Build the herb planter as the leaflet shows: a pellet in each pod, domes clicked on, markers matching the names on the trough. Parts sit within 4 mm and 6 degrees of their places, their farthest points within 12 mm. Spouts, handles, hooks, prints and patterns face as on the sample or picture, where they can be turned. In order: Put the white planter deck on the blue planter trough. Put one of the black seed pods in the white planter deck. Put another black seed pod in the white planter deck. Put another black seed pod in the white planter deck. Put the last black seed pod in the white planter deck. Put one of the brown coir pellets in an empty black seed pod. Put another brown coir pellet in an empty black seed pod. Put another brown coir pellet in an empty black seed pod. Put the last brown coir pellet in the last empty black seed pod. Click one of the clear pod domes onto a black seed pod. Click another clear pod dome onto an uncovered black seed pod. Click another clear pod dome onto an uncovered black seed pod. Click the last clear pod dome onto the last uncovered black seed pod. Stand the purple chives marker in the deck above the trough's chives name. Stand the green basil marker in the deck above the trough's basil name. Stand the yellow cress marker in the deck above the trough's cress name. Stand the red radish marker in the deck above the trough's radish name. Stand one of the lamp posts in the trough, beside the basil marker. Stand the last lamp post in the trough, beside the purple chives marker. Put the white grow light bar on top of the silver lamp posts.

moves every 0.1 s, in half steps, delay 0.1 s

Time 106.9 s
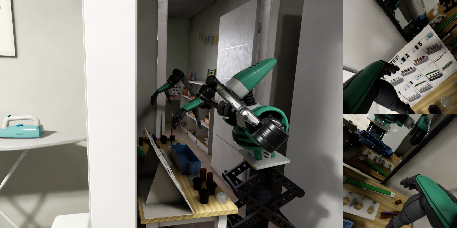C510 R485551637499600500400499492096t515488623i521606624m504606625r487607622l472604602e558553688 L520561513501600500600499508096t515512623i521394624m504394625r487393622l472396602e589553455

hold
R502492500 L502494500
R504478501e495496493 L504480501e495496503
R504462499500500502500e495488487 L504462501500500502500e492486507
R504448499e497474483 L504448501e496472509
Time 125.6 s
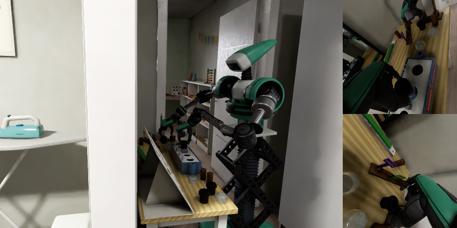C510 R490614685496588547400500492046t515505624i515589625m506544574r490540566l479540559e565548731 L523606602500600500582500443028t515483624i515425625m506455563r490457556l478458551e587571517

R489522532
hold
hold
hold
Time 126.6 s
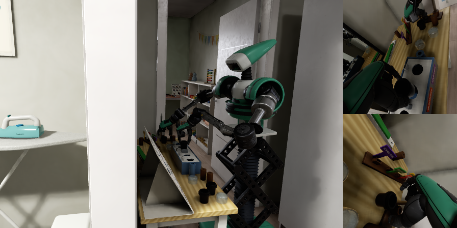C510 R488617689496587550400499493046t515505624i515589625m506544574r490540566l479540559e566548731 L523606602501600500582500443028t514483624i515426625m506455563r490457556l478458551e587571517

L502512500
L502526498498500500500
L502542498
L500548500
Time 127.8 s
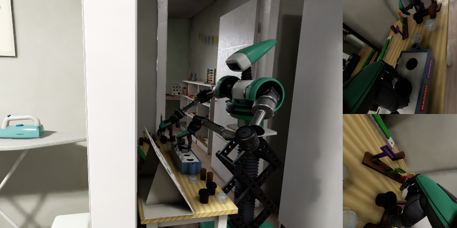C510 R488617689496587550400499493046t515505624i515589625m506544574r490540566l479540559e566548731 L523617602501600500582499443028t516483624i515426625m506455563r490457556l478458551e590574518

L500500500t500490499i501509499
L500498500t499500500i500500501
L500496500t500501500i500499500
L498494500t500501500i500498500
L498490500t500502500i500498499
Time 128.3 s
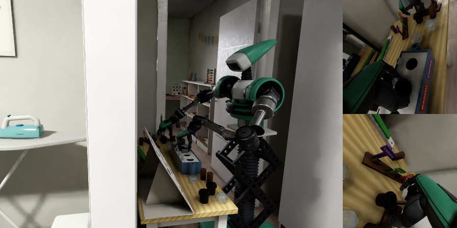C510 R488617689496587550400499493046t515505624i515589625m506544574r490540566l479540559e566548731 L523617602501600500582499443031t515485624i515424626m506455563r490457556l478458551e590574517

L498482500t500503500i500498500
L502466492502502502500t500508500i500492500m500501504r500501504l500501503
L507454477502508502500t500512500i500487500m500502507r500501503
L517460440500520500500t500511500i500487500m500502507r500502507l501502506
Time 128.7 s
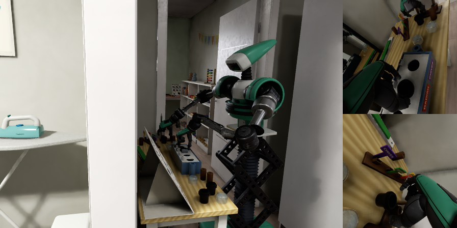C510 R488617689496587549400499493046t515505624i515589625m506544574r490540566l479540559e566548731 L523610600500600500581500441041t515492625i515416626m506456566r490458558l478459553e590572515

L525476409500530498500i500491500m500501507r500501504l500501504
L529490390500536498500m500500505l500500503
L530496386500536500500r500500502l500500502
L530500388500536500500r500500502
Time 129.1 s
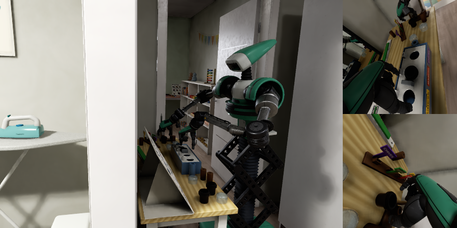C510 R488617689496587549400499493046t515505624i515589625m506544574r490540566l479540559e566548731 L528607582500600500567500426052t515499625i515407626m506457573r490459562l478460557e603561501

L530502388500536498500
L530504388500536498500r500500502l500500501
L530506388500536498500
L530510388500538498500
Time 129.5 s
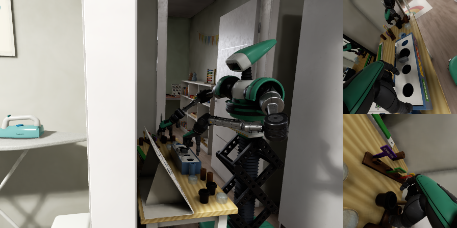C510 R488617689496587549400499493046t515505624i515589625m506544574r490540566l479540559e566548731 L534608559500600500547500411052t515499625i515407626m506457574r490459565l478460558e616552493

L530510388500538498500r500500501
L530512388498536500500l501501501e527474489
L529512390498536500500e514478493
L529514390498536498500
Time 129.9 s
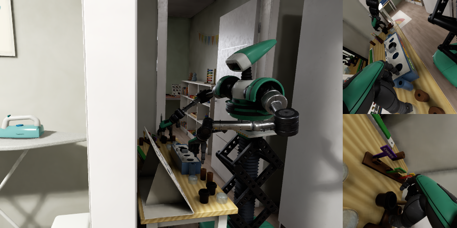C510 R488617689496587549400499493046t515505624i515589625m506544574r490540566l479540559e566549731 L540610536500600500522500403052t515499625i515407626m506457574r490459566l478461559e622546491

L529516390500536498500
L529520392500536498500
L528524396498536498500
L524530413498532500500
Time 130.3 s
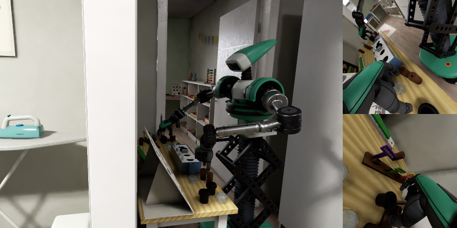C510 R488617689496587549400499493046t515505624i515589625m506544574r490540566l479540559e566548731 L546613513501600501497501400052t515499625i515407626m506457574r490459566l479461560e621547491

L517532438498524500500
L509524467498514498500
hold
hold
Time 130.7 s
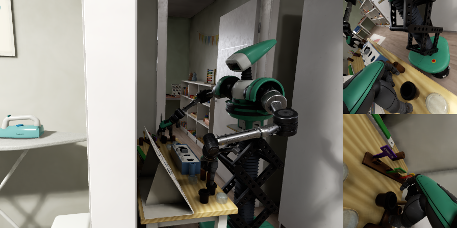C510 R488617689496587550400499493046t515505624i515589625m506544574r490540566l479540559e566548731 L549618502501600501482502402052t515499625i515407626m506457574r490459566l479461560e618549492

L502500500498500500500
L502502500t500498500i500502500
L500516498498500500500t500496500i500504500
L498530498498500502500t500496500
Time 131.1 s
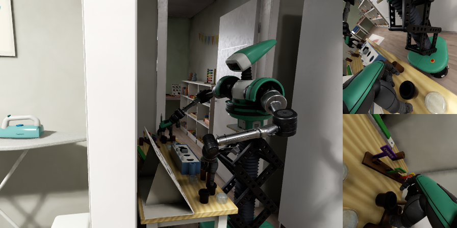C510 R488617689496587550400499493046t515505624i515589625m506544574r490540566l479540559e566548731 L550619502501600500482501402051t515498625i515408626m506457574r490459566l479461560e618549492

L498532500t500496500i500504500
L498522500t500496500i500504500
L500510500t500496500i500504500
Lt500496500i500504500
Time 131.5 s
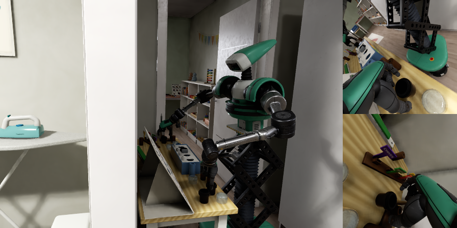C510 R488617689496587550400499493046t515505624i515589625m506544574r490540566l479540559e566548731 L549625502501600499482500402044t515494625i515413626m506457574r490459566l479461560e617551493

Lt500496500i500504500
L500500500t500496500i500504500
Lt500496500i500504500
Lt500497500i500505500
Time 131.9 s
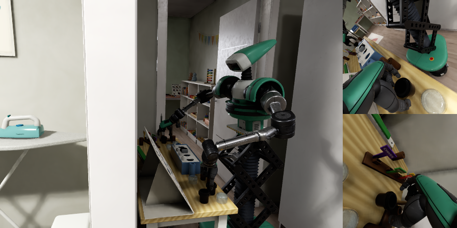C510 R488617689496587550400499493046t515505624i515589625m506544574r490540566l479540559e566548731 L549625502501600499482499402037t515489625i515418626m506457574r490459566l479461560e617551493

Lt500497500i500505500
Lt500497500i500505500
Lt500496500i500505500
Lt500496500i500505500
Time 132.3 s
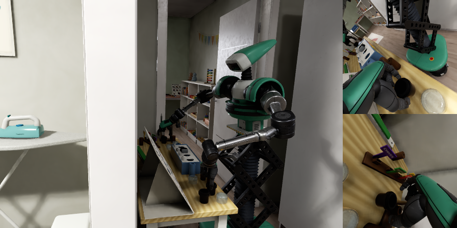C510 R488617689496587550400499493046t515505624i515589625m506544574r490540566l479540559e566548731 L549625502501600499482500402031t515486625i515423626m506457574r490459566l479461560e617551493

L502494502i500505499
L498472510500504500500t501490499i501511498m500500498r500500498l500500498
L495446523500506500500t501483497i502516496m500500497r500500497l501500497
L487434550500510500500t501482497i502516497m500500497
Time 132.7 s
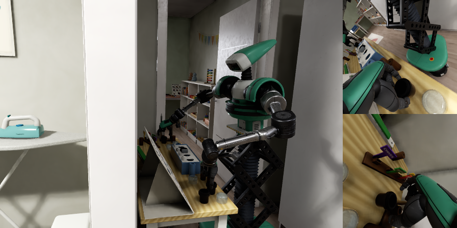C510 R488617689496587550400499493046t515505624i515589625m506544574r490540566l479540559e566548731 L549621503501600499480500402029t515485625i515425625m506457573r490459565l479461559e618550492

L480438577500512500500t501481497i502517497m500500497r500500497l501499497e484490499
L474448597500514500500m500500497r500500497e473498503
L470454602500514500500m500500497l500500498
L470462602500514500500i502518496m500500497r500500497l500500498
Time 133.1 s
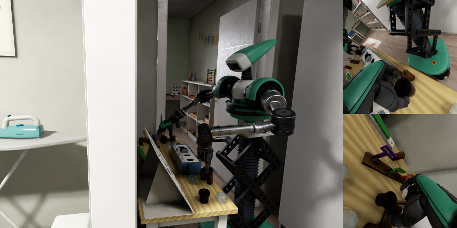C510 R489617689496587550400499493046t515505624i515589625m506544574r490540566l479540559e566549731 L544608522500600499471499404028t515484624i515426625m506456568r490460561l479460555e614549492

L470466604502514500500
L472472606502514500500m500500497r500500497l500499498
L472476606500514500500
L472478606500514500500t502481497m500500497r499499498l500499498e434516533
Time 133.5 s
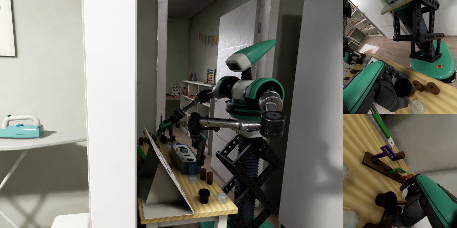C510 R488617689496587550400499493046t515505624i515589625m506544574r490540566l479540559e566549731 L538602544500600499461499408028t515484624i516426625m506456565r491460558l479460553e602554497

L471482608502514500500e431514539
L469488608502514502500
L469496608500514502500m500499499r500499499l500499499
L469504608500514500500
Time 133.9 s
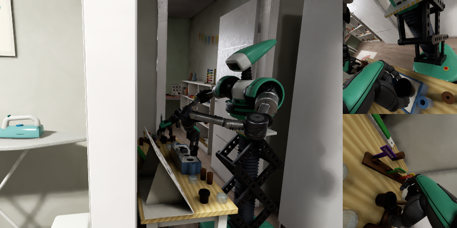C510 R488617689496587550400499493046t515505624i515589625m506544574r490540566l479540559e566549731 L532600564500600499453499412028t515484624i516426625m506456563r490459557l479459552e587557507

L472514603500514500500
L479528579502512502500m500499500r500498499
L487538550502510502500
L495530523
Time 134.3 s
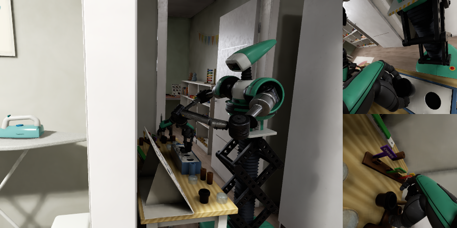C510 R488617689496587549400499493046t515505624i515589625m506544574r490540566l479540559e566549731 L527605583500600499444499417029t515484624i516426625m506455563r490457556l478458551e577561518

hold
hold
hold
L501502496
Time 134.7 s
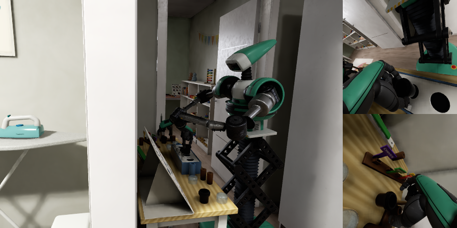C510 R488617689496587550400499493046t515505624i515589625m506544574r490540566l479540559e566548731 L526606584499600499443499418029t515484624i516426625m506455563r490457556l478458551e577562519

L499506494
L499512494t503481497
L500520498
L502536500e504506501
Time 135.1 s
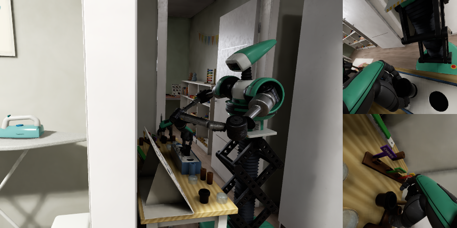C510 R488617689496587550400499493046t515505624i515589625m506544574r490540566l479540559e566548731 L526609583499600499443499418029t516484625i516426625m506455563r490457556l478458551e577562519

L502548500
L500542498
L500526500
L500510500
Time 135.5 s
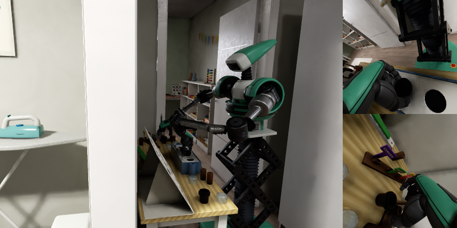C510 R488617689496587550400499493046t515505624i515589625m506544574r490540566l479540559e566548731 L526617583499600499444499417029t516484625i516426625m506455563r490457556l478458551e578564520

hold
hold
R500516502t500501500i500497500 Lt501491499i501509499
R500530502500498500500t500506500i500493500m500500499r500500499 L500500500t499500500i500500501
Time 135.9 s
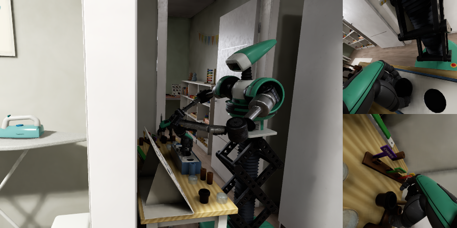C510 R488619689496587549400499493045t515506624i515587625m506544574r490540566l479540559e566549731 L526617583499600500443499418030t516485625i516426625m506455563r490457556l478458551e578564520

R502532502t500502500i500497500m500500501r499500500 L500498500t500501500i500499500
R502524500t500505500i500495500m500499500r499500500 L502496500t500501500i500498500
R500512500t500500501i500501500m500500501r500500501 L502492500t500501500i500498500
Rt500500501 L500484498t500502500i500498500
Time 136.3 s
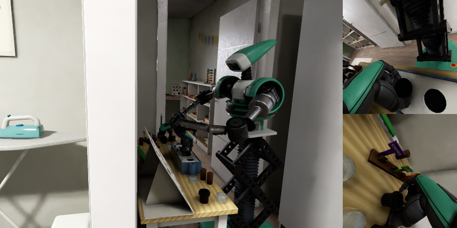C510 R488623689495587549400499492038t515510624i515583625m506543574r490540566l479540559e566551730 L527616584499600499443499418033t516487625i516423626m506455563r490457556l478458551e578564520

Rt500499500 L502466490500498500500t500508500i500491500m500501504r500502504l500501503
L503452478500494500500t500512500i500486500m500500506r500501503
L508458444500488500500t499511500i499486500m500500506r500502507l501502506
L513476411500482500500m500500506r500500504l500501504
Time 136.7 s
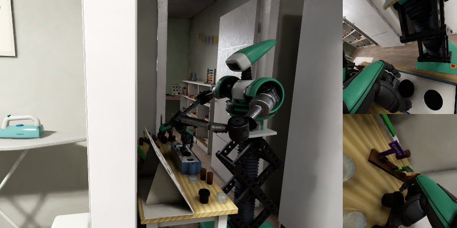C510 R488623689495587549400499492040t515509625i515584625m506544575r490540566l479540559e566551730 L527609578499600499447499415049t516497625i515410626m506455568r490458560l478460554e581561515

L515492391500480498500m500501505r500500504l500500503
L513496388500480498500m500501504r500500502l500500502e559478445
L513500388500480498500m500501503r500500502e558476449
L513502390500478500500e558478455
